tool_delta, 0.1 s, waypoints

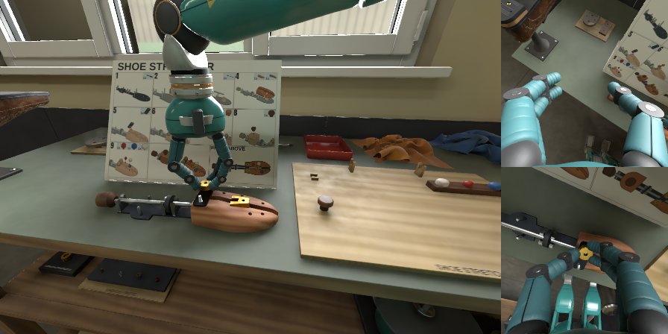R -85 186 304, 0 100 -1, 95 0 31, 10, tips 0 -15 145, 12 12 147, -12 13 146. L -395 -6 263, -23 78 58, 93 0 37, 69, tips 0 44 145, 12 -43 147, -12 -43 147. Base. Head -7 28. Camera 253, 0 46 89, 100 0 0

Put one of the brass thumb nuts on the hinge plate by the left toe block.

R501500501500500550490t500513494i500489496m500492497 L500500500500500500501i500500500m500500500 B500500500 E504500
